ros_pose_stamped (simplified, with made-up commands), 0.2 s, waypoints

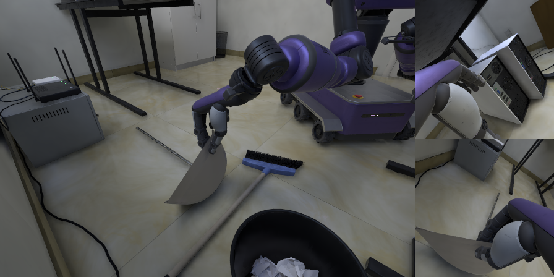R 629 -902 257, 7 -5 -100, -74 -67 -2, 0, tips 27 69 217, 40 89 219, 9 90 216, -18 75 98, -39 73 89. L 563 -39 384, 42 0 -91, -91 0 -42, 168, tips 26 18 216, 37 -182 218, 7 -183 219, -22 -184 213, -49 -181 180. Camera 1179 -926 656, -83 3 -55, 5 100 -2
right_pose: {position: {x: 0.6293, y: -0.9021, z: 0.2574}, orientation: {x: 0.914, y: -0.405, z: 0.042, w: 0.007}}
right_gripper: {position: 0.0000}
right_thumb: {thumb_x: 0.0268, thumb_y: 0.0685, thumb_z: 0.2172}
right_index: {index_x: 0.0402, index_y: 0.0895, index_z: 0.2193}
right_middle: {middle_x: 0.0086, middle_y: 0.0902, middle_z: 0.2164}
right_ring: {ring_x: -0.0178, ring_y: 0.0751, ring_z: 0.0977}
right_little: {little_x: -0.0388, little_y: 0.0731, little_z: 0.0891}
left_pose: {position: {x: 0.5627, y: -0.0386, z: 0.3836}, orientation: {x: -0.690, y: 0.691, z: -0.150, w: 0.152}}
left_gripper: {position: 0.1680}
left_thumb: {thumb_x: 0.0262, thumb_y: 0.0185, thumb_z: 0.2162}
left_index: {index_x: 0.0369, index_y: -0.1824, index_z: 0.2183}
left_middle: {middle_x: 0.0070, middle_y: -0.1830, middle_z: 0.2192}
left_ring: {ring_x: -0.0219, ring_y: -0.1839, ring_z: 0.2128}
left_little: {little_x: -0.0491, little_y: -0.1808, little_z: 0.1800}

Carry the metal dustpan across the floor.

right_pose: {position: {x: 0.6296, y: -0.9000, z: 0.2534}, orientation: {x: 0.912, y: -0.408, z: 0.047, w: 0.003}}
right_thumb: {thumb_x: 0.0288, thumb_y: 0.0765, thumb_z: 0.2142}
right_index: {index_x: 0.0392, index_y: 0.0855, index_z: 0.2173}
right_middle: {middle_x: 0.0087, middle_y: 0.0862, middle_z: 0.2144}
right_ring: {ring_x: -0.0174, ring_y: 0.0750, ring_z: 0.0977}
right_little: {little_x: -0.0381, little_y: 0.0729, little_z: 0.0894}
left_pose: {position: {x: 0.5627, y: -0.0387, z: 0.3835}, orientation: {x: -0.691, y: 0.691, z: -0.151, w: 0.151}}
left_index: {index_x: 0.0369, index_y: -0.1823, index_z: 0.2183}
left_middle: {middle_x: 0.0070, middle_y: -0.1829, middle_z: 0.2193}
